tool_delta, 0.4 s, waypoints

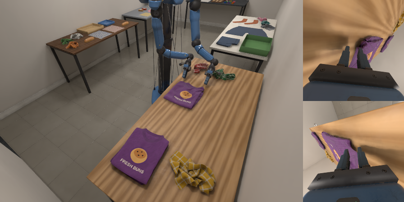R 313 954 1381, -32 68 -66, 42 73 55, 27. L 513 954 1260, -40 68 -61, -34 -73 -60, 26. Base. Camera 1798, -3 68 73, 100 4 0

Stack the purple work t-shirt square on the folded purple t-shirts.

R496470479479498503507 L497530479522502500507 B500500500
